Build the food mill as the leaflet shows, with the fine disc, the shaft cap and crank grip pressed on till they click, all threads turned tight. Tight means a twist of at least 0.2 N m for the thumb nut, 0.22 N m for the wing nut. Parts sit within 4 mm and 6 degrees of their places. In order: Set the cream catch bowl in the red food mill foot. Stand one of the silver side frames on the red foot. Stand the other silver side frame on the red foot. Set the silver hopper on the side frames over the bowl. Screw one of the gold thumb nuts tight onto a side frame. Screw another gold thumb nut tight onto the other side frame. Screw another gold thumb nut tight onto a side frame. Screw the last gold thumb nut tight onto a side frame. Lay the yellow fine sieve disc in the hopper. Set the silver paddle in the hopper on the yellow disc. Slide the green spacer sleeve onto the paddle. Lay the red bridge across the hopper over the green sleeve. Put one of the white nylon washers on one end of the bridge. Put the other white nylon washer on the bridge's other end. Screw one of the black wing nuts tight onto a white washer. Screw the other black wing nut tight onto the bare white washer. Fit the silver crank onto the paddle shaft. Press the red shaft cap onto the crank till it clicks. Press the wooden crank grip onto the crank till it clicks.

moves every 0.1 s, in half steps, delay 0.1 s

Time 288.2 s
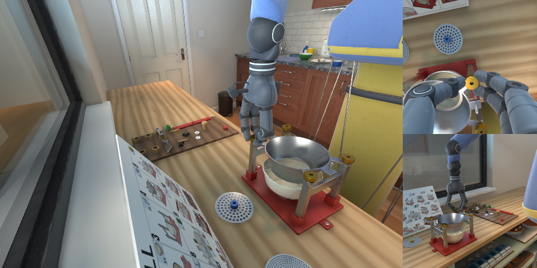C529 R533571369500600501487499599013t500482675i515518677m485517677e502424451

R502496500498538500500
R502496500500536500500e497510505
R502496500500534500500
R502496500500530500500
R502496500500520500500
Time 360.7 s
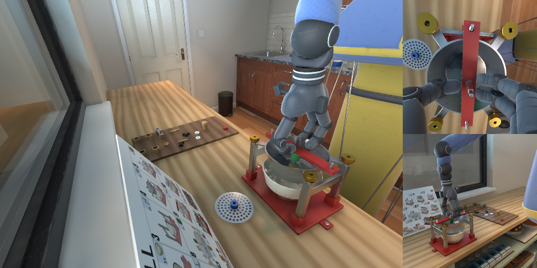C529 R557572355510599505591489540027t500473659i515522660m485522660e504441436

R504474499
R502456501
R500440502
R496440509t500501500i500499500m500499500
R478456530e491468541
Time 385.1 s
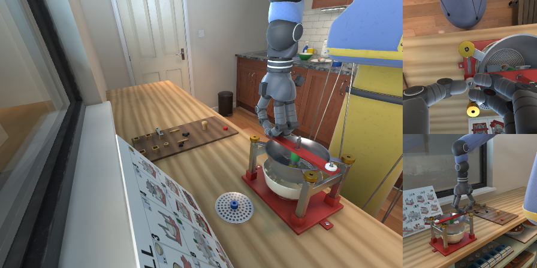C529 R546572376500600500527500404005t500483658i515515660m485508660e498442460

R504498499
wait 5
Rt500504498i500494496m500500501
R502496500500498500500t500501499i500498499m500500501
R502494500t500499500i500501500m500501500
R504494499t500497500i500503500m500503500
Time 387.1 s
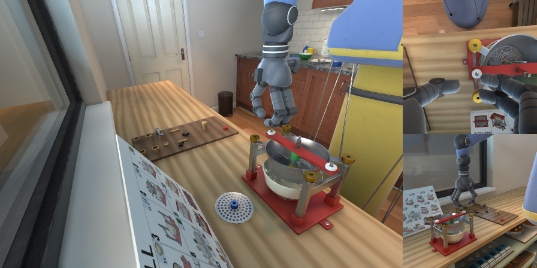C529 R542563380500600499529499404033t500471658i515527660m485527660e497437466

R419518575500456500500e495504602
R416528580500444500500e498510603
R414534580500438502500
R416536578500436502500
R418540577500436502500e507516589
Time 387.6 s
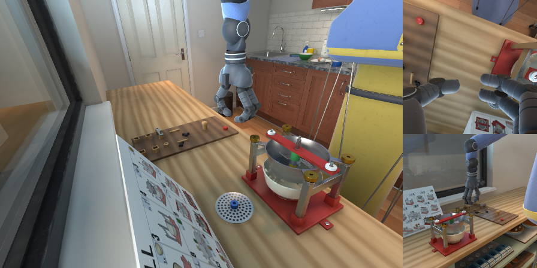C529 R520570400500600499568499427033t500471658i515527660m485527660e496437491

R418542579500436502500e509512582
R420542577500436502500e510512569
R419544575500436502500e510514568
R419546575500434502500e510516561
R420548577500436502500e511524555
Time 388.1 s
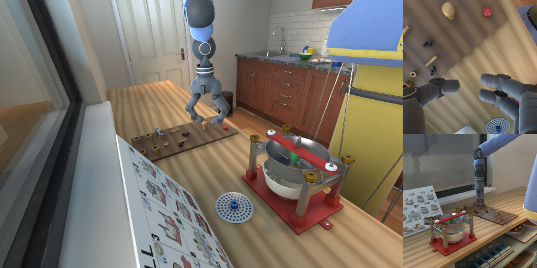C529 R498582421501600500597499476033t500471658i515527660m485527660e498440511

R423552574500440502500e513560565
R423552572500444502500e515574571
R430554568500460502500
R439548556499476502500
R461542536e504538518
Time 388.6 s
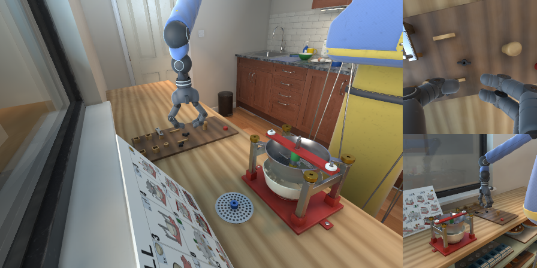C529 R478596440501600500598499521033t500471658i515527660m485527660e502452527

R478530520e506544517
R494516508500500502500e505536511
R499504502e500518502
Re500504498
hold
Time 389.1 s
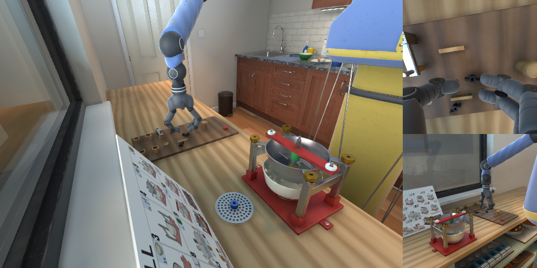C529 R473603445500600500597500524033t500471658i515527660m485527660e503459530

hold
hold
hold
R506512501
R508526500
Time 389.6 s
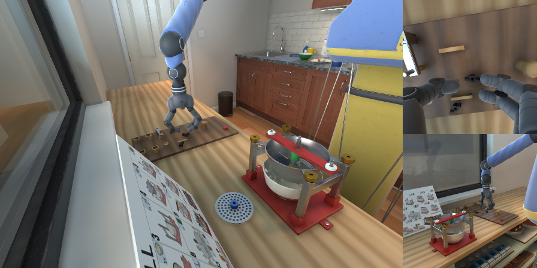C529 R473602445500600500597500524033t500471658i515527660m485527660e503458530

R506534501
R501528498t500505500i500495500m500496500
R502516500t500506500m500495500
R504504499i500495500m500495500
Rt500503500i500495500m500495500
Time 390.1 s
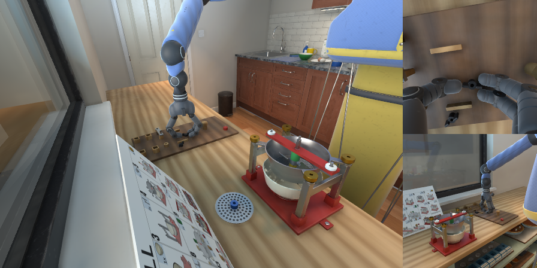C529 R473610445500600500597500524025t500476658i515523660m485523660e502462528

R504498499t500502500i500495500m500495500
Rt500502500i500495500m500495500
Rt500503500i500495500m500495500
Rt500499500i500499500m500495500
Ri500501500m500495500
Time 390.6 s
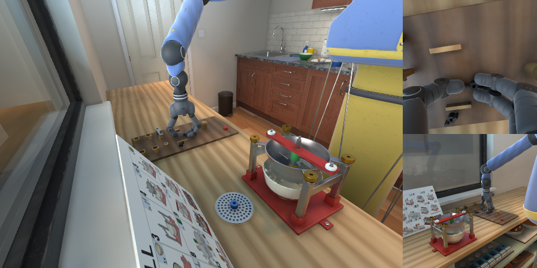C529 R474610445500600500597500524015t500479659i515516660m485516660e502463528

Rm500495500
Rm500495500
Rm500495500
Rm500495500
Rt500504499i500499499m500500499
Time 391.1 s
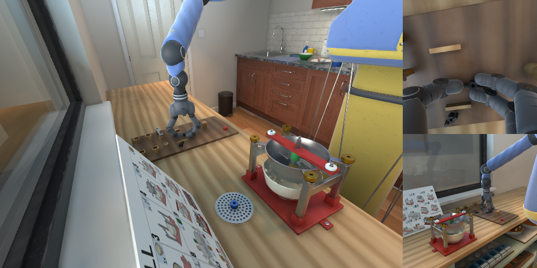C529 R474610445500600500597500524014t500477658i515518660m485510660e502463528

Rt500505499i500497499m500500499
Rt500506498m500499498
R502496500t500504499i500496499
R502494500m500498499
hold
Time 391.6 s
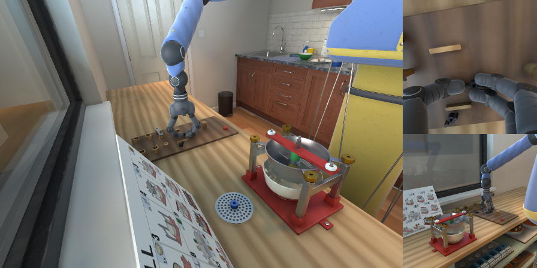C529 R473610445500600500597500524010t500480658i515517660m485509659e502463528

R504492499i500497499m500499500
hold
R504488499
R509474494
R517454484
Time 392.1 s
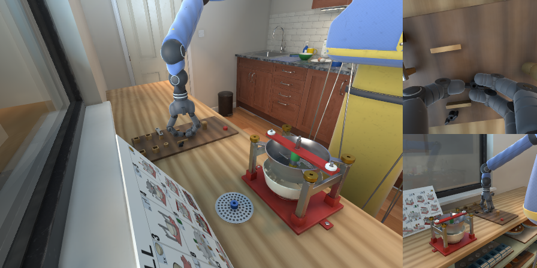C529 R474608445500600500597500524010t500480658i515517660m485509660e503462529

R536436463500494500500e496472491
R557426439500484500500
R574424423500466500500
R581428415502452500500t500503499m500498499e483464444
R584434412502440500500t500504498i500496498e481458428
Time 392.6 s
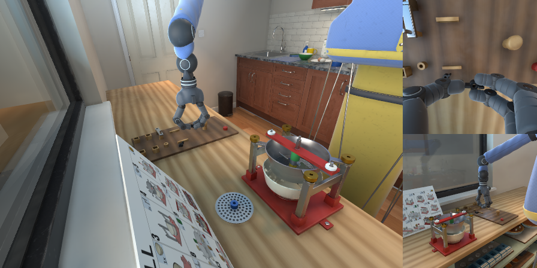C529 R486592431500600499592501540010t500480658i515517660m485509660e501455525

R585438410502434500500
R585440410500432498500t500504498i500495498m500497499
R587440409500430498500
R586444412501430498500e488464408
R589446407502430500500e490460399
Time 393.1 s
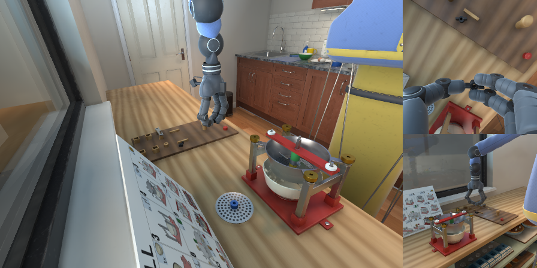C529 R508576408500600500553500585009t500481658i515516660m485509660e497445506

R588448405500430500500e497460392
R591454406500430498500e502466395
R589454407500432498500
R589456409500432498500
R589458407500430500500
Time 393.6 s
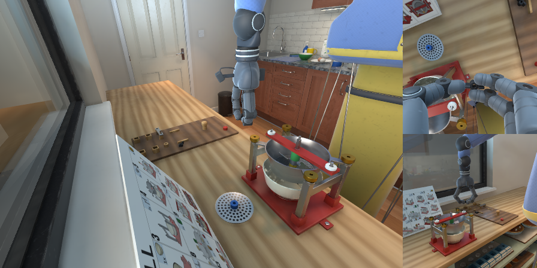C529 R530564383500600500492500600009t500481658i515516660m485509660e497434476

R590462405500432500500e523468381
R594468402500432500500e531468378
R594472402500432498500e537472380
R594480402500440498500
R592490404500452500500
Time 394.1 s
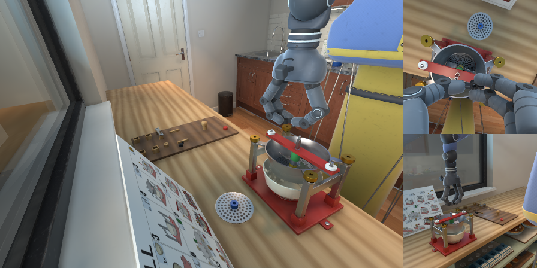C529 R553556358500600500436500577009t500481658i515516660m485509660e504426444

R586514412500468500500
R573532425500482498500i500496499
R546542452498492499500t500503499i500497499m500498499
R524540478i500496499
R507524496t500504499
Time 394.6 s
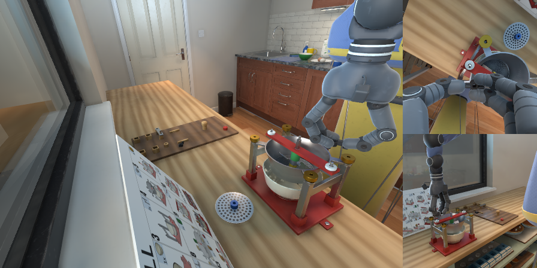C529 R570562339500600501421500561009t500481658i515516660m485509660e514430418

Rt500503499i500497499
R504498499
hold
hold
hold
